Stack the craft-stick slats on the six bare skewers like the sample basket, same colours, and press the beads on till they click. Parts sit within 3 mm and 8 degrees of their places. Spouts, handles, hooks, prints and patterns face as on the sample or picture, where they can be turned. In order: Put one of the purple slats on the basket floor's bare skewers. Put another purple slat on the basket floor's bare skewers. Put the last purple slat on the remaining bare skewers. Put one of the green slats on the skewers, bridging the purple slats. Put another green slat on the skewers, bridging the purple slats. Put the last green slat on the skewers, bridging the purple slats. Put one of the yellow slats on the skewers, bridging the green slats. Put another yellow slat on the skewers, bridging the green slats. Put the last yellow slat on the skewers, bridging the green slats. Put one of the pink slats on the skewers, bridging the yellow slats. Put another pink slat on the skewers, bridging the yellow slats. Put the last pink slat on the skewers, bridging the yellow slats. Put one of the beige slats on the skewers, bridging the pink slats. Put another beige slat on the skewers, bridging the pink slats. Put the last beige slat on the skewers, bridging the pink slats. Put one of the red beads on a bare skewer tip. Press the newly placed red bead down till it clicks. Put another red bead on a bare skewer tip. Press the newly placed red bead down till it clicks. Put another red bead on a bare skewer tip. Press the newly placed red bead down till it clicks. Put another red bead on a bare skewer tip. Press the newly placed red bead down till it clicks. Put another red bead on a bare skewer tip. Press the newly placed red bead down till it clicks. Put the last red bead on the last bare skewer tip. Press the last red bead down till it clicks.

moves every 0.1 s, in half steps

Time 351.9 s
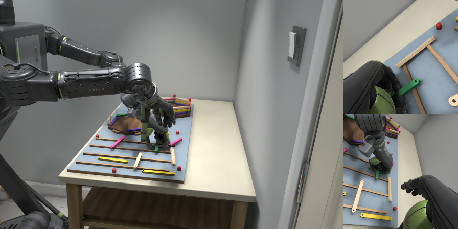C521 R491601475503600506544493590096t515488623i521606624m504606625r487607622l472604602e408561444 L493643527500600500400500506002t517466607i518441608m506457574r490460566l479461559e436575597

Lt500502499i500501499
Lt501500498i501503498m500500498r500499499l500500499
Lt501498497i501504497m500500497r500500497l501500497
Li501503498m500500497
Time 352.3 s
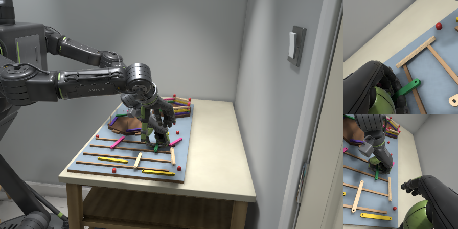C521 R491602475503600506544493590096t515488623i521606624m504606625r487607622l472604602e408561444 L493643527500600500400500506001t518466605i519443607m506457572r490460564l479461558e436575597

Lt500496499i500504499m500500497r500500497
Lm500500497r500500497l501500498
Lm500500497l500500498
Li501504498m500500497r500500497l500500498
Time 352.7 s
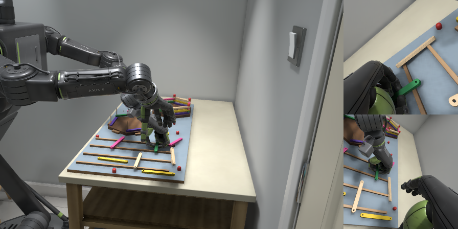C521 R491601475503600506544493590096t515488623i521606624m504606625r487607622l472604602e408561444 L493643527500600500400500506001t518466606i518443608m506456569r491460561l479461555e436575597

L498492504m500500497r500500497l500500498
L498484504t500498499m500500497r499499498l500499498
L491470509500494500500i501503499m500499498
L483458517500488500500t500498500i500503499r499498500l500499500
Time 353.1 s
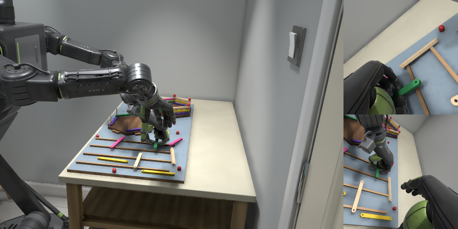C521 R491602475503600506544493590096t515488623i521606624m504606625r487607622l472604602e408561444 L492639528500600500400500503001t518466606i519443608m507456565r490460558l479460553e436574599

L468452530500480500500m500500501
L456454543500472500500t500499500r500499501
L448456548500466500500l500500501e503482532
L446460552500462500500t500498499m500500501e504480528
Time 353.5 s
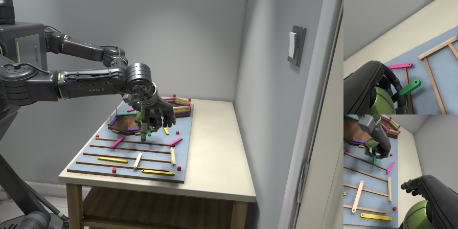C521 R491601475503600506544493590096t515488623i521606624m504606625r487607622l472604602e408561444 L483630537501600499402501482001t518466606i518443608m507456566r490458559l478459554e437570606

L444464552500462502500m500500501r500500501
L446470552500462502500
L446476550502464502500m500500501
L444482552502464502500
